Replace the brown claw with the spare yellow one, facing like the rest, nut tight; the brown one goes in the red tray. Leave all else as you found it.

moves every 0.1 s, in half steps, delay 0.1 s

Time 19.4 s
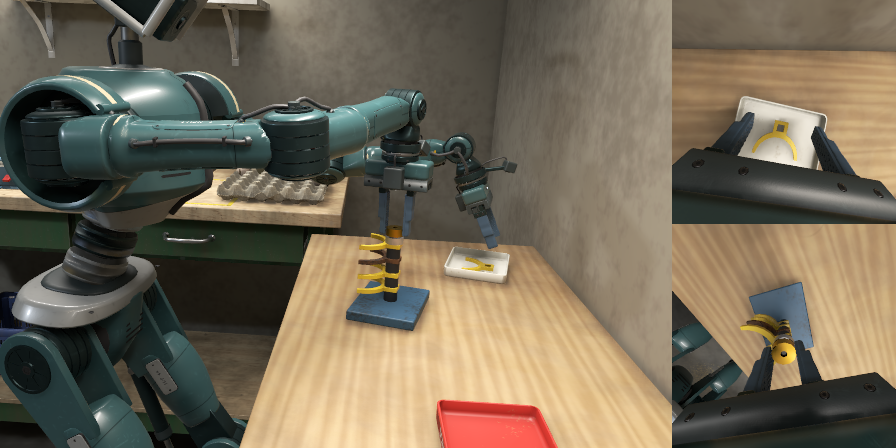C516 R528577507500600500599500487030e488529444 L590596567540591487470500405080e497560593

R500500502500388498500
R500500502500388498500
R500500502500386498500
R500500502500388498500
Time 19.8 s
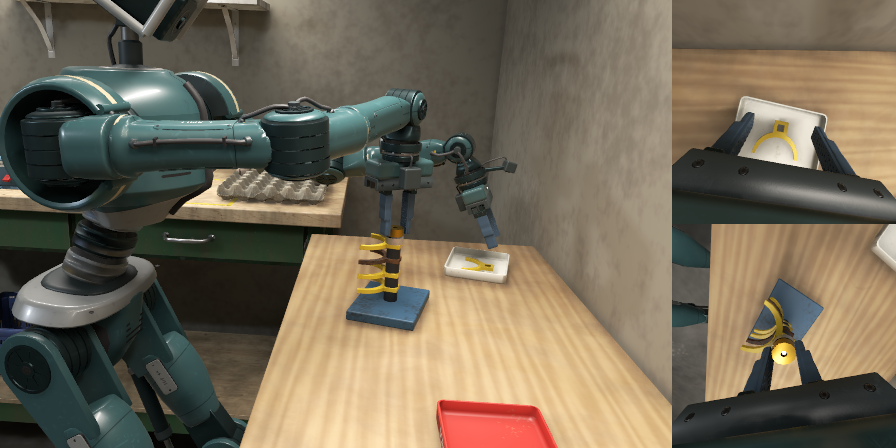C516 R528577507499600500578500562030e488529444 L590596567540591487470500405080e497560593

R500500502500388498500
R500500502500386498500
R498498502500386498500
R498496502500388498500
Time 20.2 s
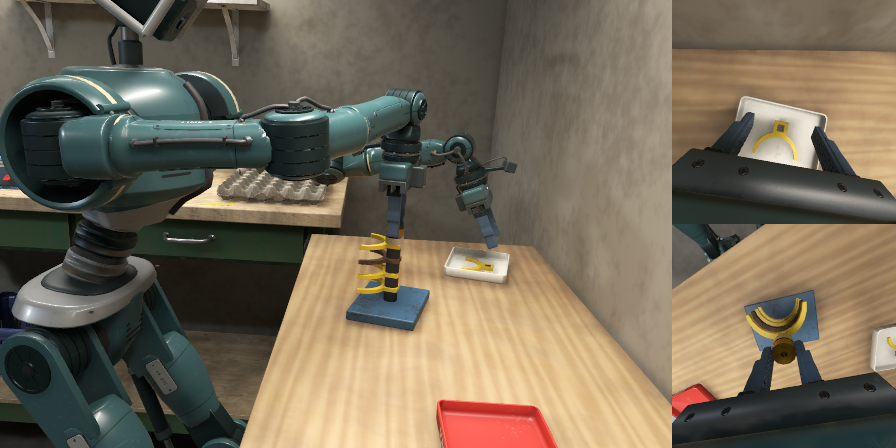C516 R528577508500600500510500600030e488529444 L590596567540591487470500405080e497560593

R498494500500388498500
R498494500500412498500
R500494500500452500500
hold
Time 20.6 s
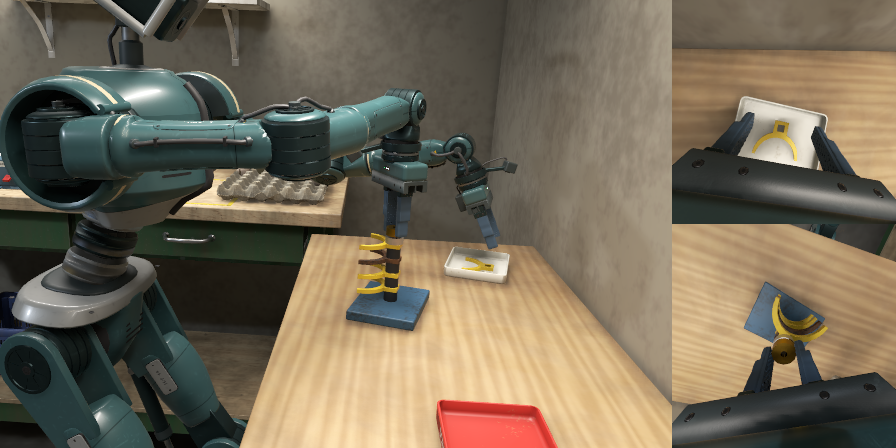C516 R528577508500600500452500587030e488529444 L590596567540591487470500405080e497560593

hold
hold
R498494500500500500510
R498494500500500500508
hold
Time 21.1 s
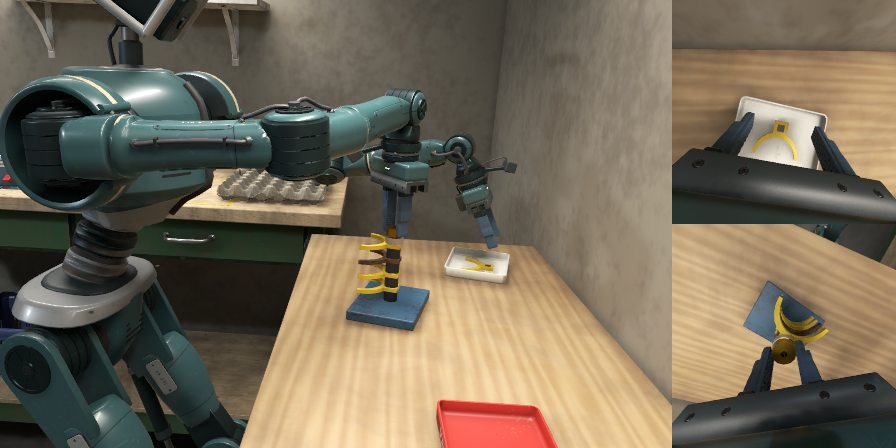C516 R528576508500600500451500587038e488529444 L590596567540591487470500405080e497560593

hold
R502502500500526500500
R500502500500568500500
R500502500500598500500
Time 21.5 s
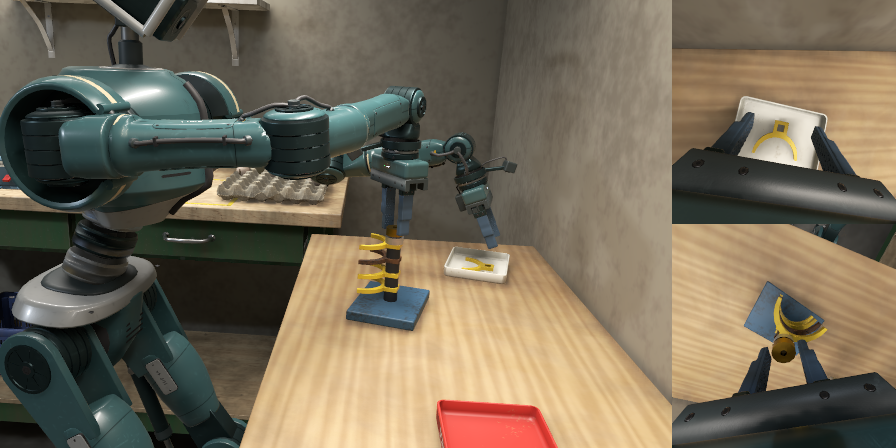C516 R528576508500600500463500593038e488529444 L590596567540591487470500405080e497560593

R500502500500610500500
R500500500502612500500
R500500500502612500500
R500500500500612500500
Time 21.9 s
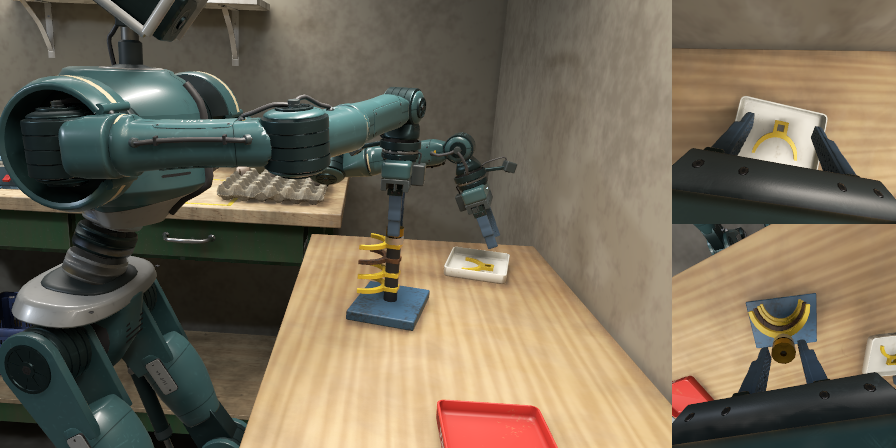C516 R528576508500600500539500592038e488528444 L590596567540591487470500405080e497560593

R500502500500612502500
R500500500502614500500e502508502
R500500500502612500500
R500500500500612500500
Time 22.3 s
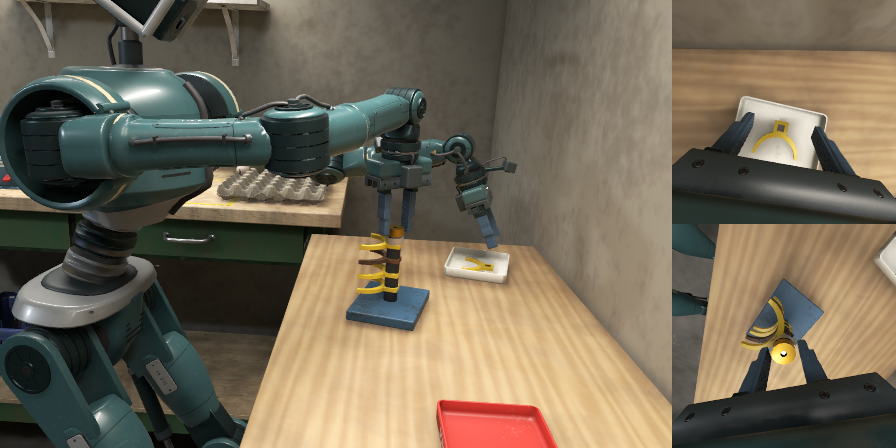C516 R528576508500600500593500536038e488529444 L590596567540591487470500405080e497560593

R500500500500612500500
R500500500500612500500
R500502500502612500500
R500502500502612500500
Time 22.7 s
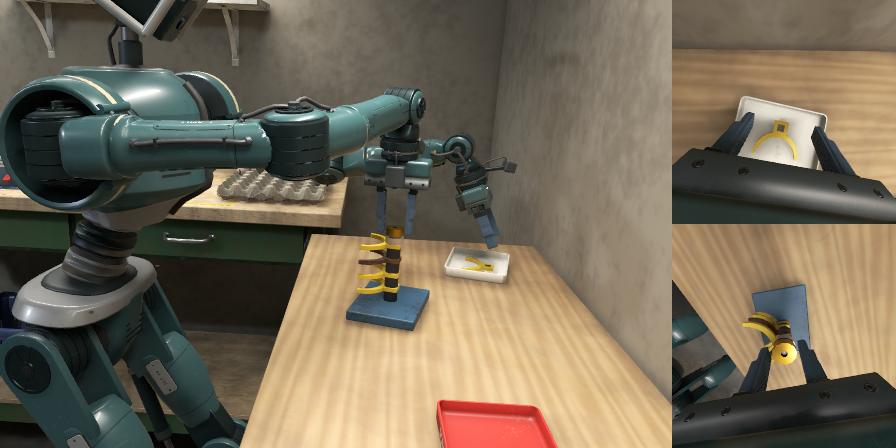C516 R528576508500600500591500458038e488529444 L590596567540591487470500405080e497560593

R500502500502612500500
R500500500500612500500
R500500500500612502500
R500500500500614502500
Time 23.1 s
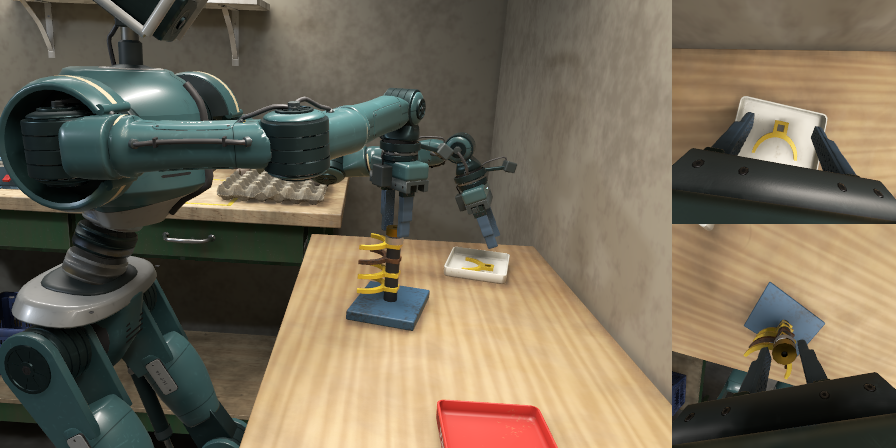C516 R528576508500600500533500405038e488529444 L590596567540591487470500405080e497560593

R500500500500612500500
R500500500500612500500
R500500500502612500500
R500502500502612500500
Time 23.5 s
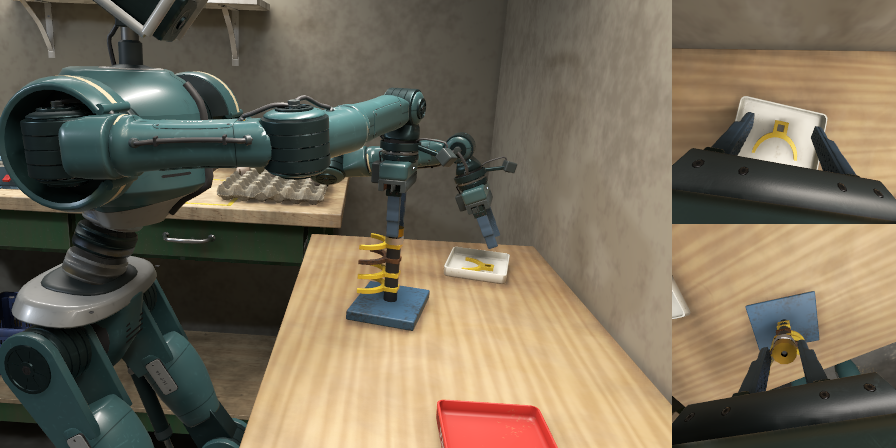C516 R528576508500600500455500411038e488529444 L590596567540591487470500405080e497560593

R500502500500614500500
R500500500500612502500
R500500500500612502500e500504502
R500500500500590500500
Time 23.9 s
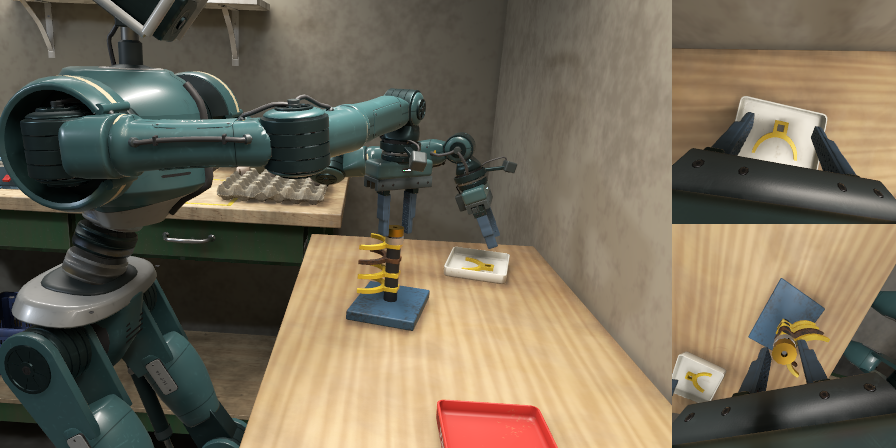C516 R528577508500600500404500471038e488529444 L590596567540591487470500405080e497560593

R498500500500546500500
R500500500
hold
R500500500500500500500
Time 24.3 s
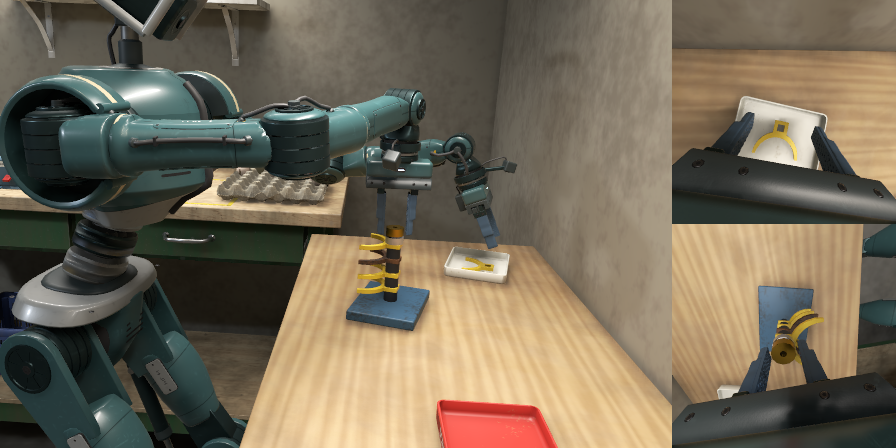C516 R528577508500600500400500501038e488529444 L590596567540591487470500405080e497560593

hold
hold
R500500500500500500462
hold
hold
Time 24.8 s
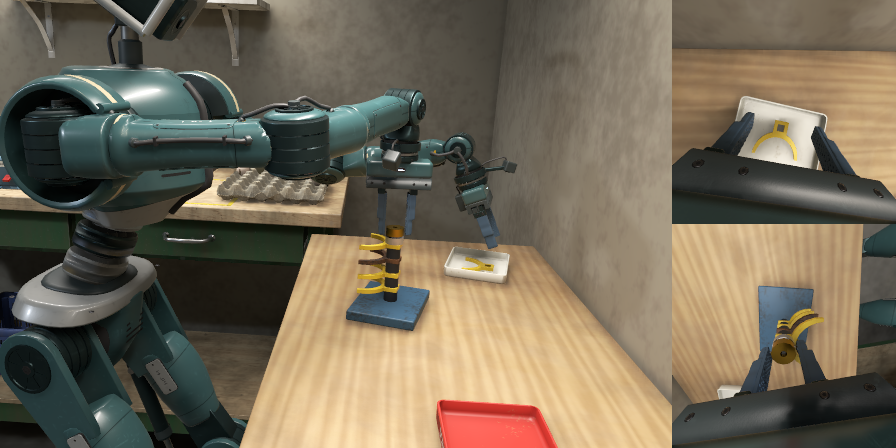C516 R528577508500600500400500502031e488529444 L590596567540591487470500405080e497560593

hold
R500500500500476500500
R500500500500432500500
R500500500500400500500
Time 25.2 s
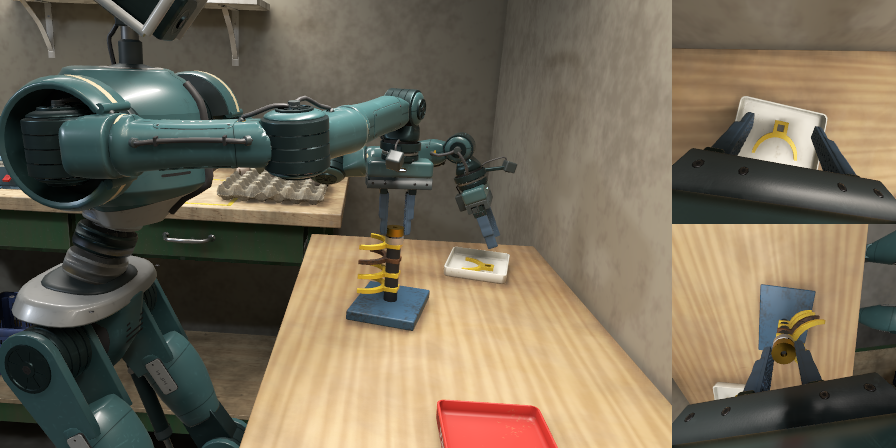C516 R528577508500600500402500481030e488529444 L590596567540591487470500405080e497560593

R500500500500390500500
R500500500500388498500
R500500500500388498500
R500500500500386498500
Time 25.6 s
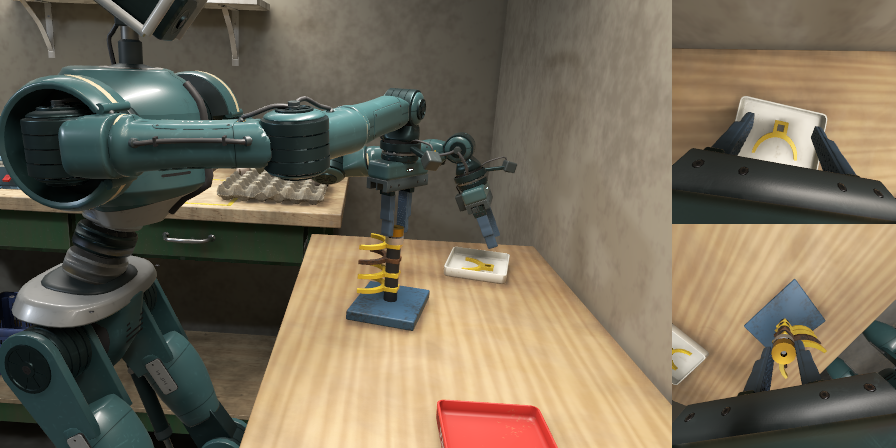C516 R528577508500600500445500416030e488529444 L590596567540591487470500405080e497560593

R502500500500388498500
R502500500500388498500
R502500500500388498500
R502500500500388498500
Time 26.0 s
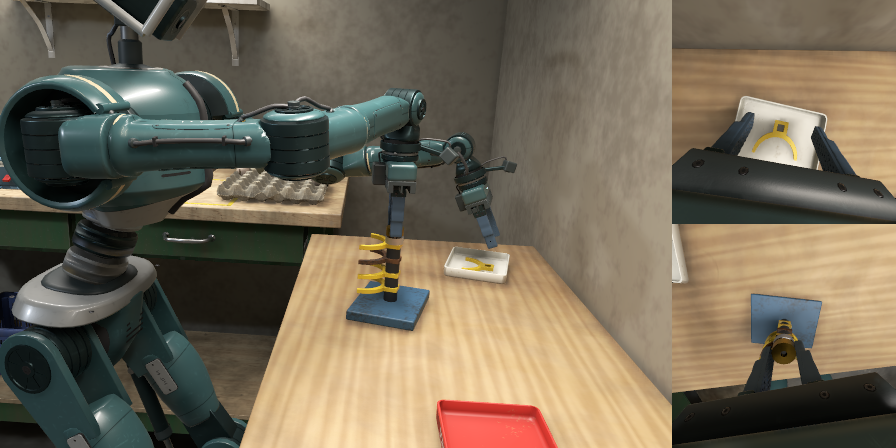C516 R528577508499600500522500403030e488529444 L590596567540591487470500405080e497560593

R502500502500386498500
R502500502500386498500
R500500502500388498500
R500500502500388498500
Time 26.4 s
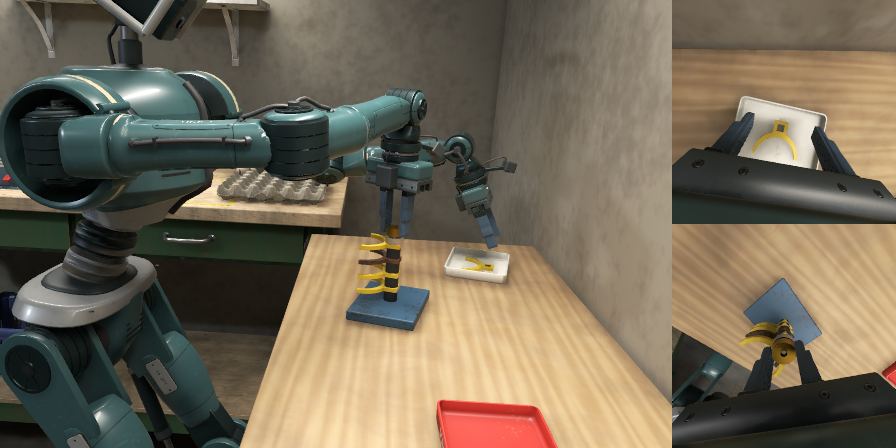C516 R528577507499600500586501449030e488529444 L590596567540591487470500405080e497560593

R500500502500388498500
R500500502500388498500
R500500502500386498500
R500500502500386498500
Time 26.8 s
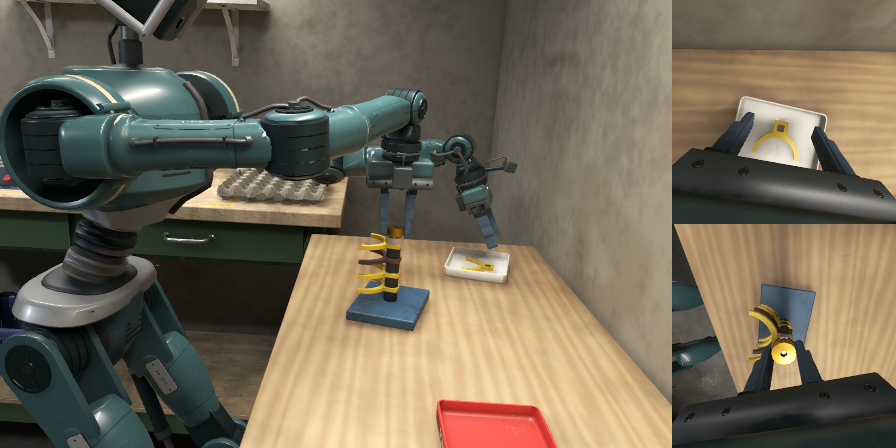C516 R528577507499600500596501527030e488529444 L590596567540591487470500405080e497560593

R500500502500388498500
R500500502500388498500
R498500502502388498500
R498500502502388498500
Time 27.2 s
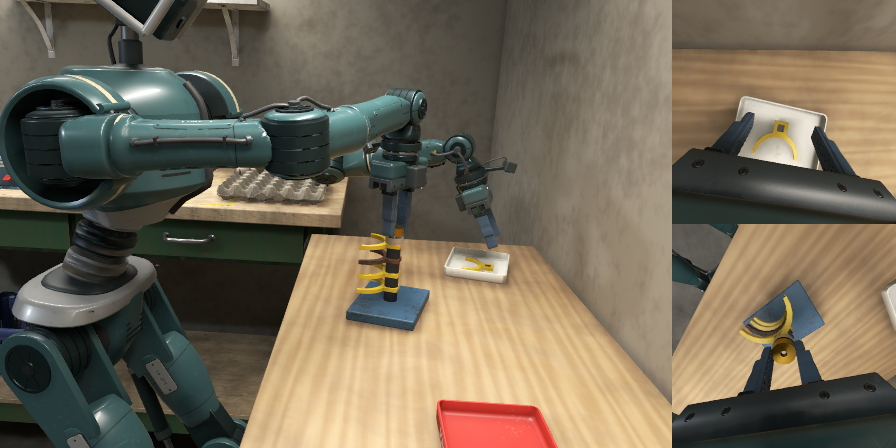C516 R528576507500600500547501588030e488529444 L590596567540591487470500405080e497560593

R498498502500388500500
R498496502500386500500
R498494500500388500500
R498494500500412500500
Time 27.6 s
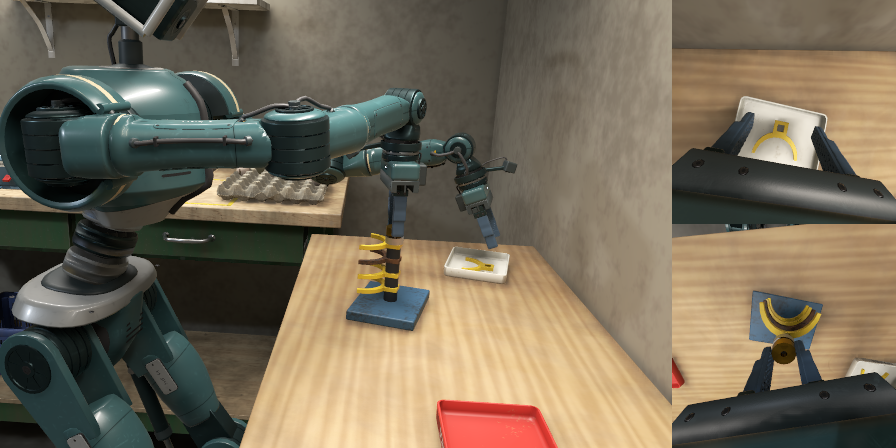C516 R528576508500600500470500595030e488529444 L590596567540591487470500405080e497560593

R498494500500454500500
hold
hold
R498494500500500500510
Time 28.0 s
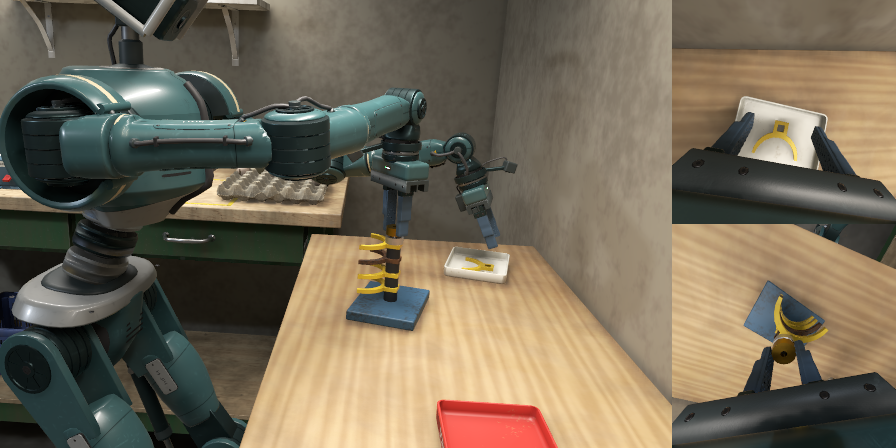C516 R528576508500600500451500587030e488529444 L590596567540591487470500405080e497560593

R498494500500500500508
hold
hold
R502502500500508500500
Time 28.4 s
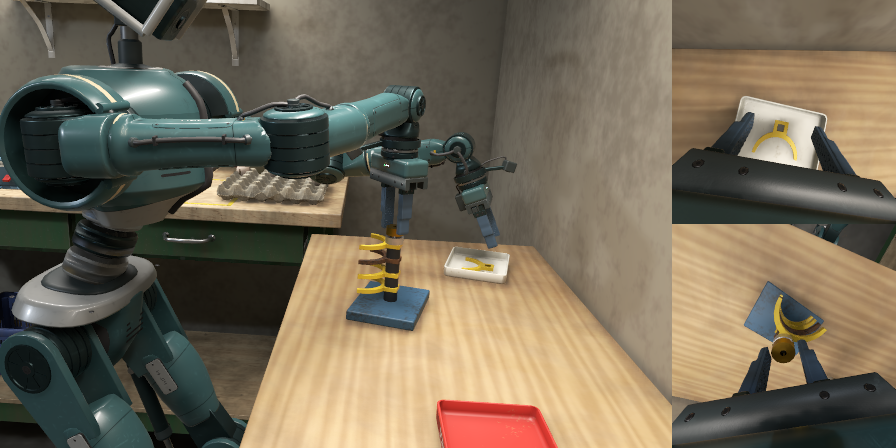C516 R528576508500600500451500587038e488528444 L590596567540591487470500405080e497560593

R500502500500544500500
R500502500500586500500
R500502500500608500500
R500500500502612500500
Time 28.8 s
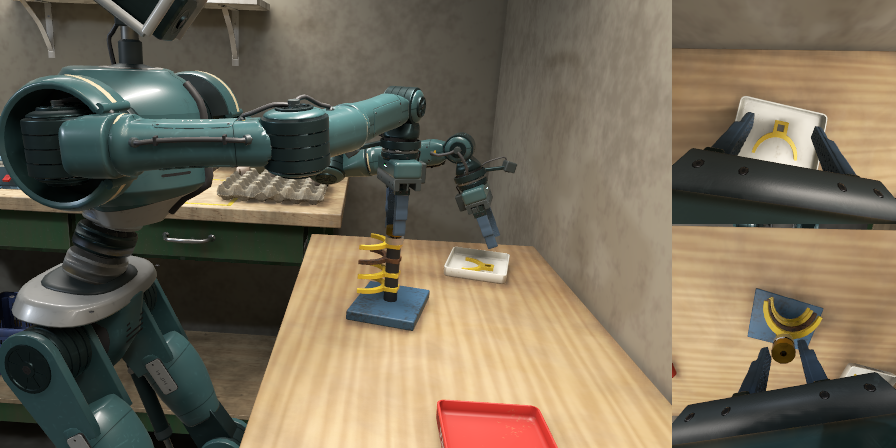C516 R528576508500600500500500600038e488528444 L590596567540591487470500405080e497560593

R500500500502612500500
R500500498502612500500
R500500500500612502500
R500500500500612502500
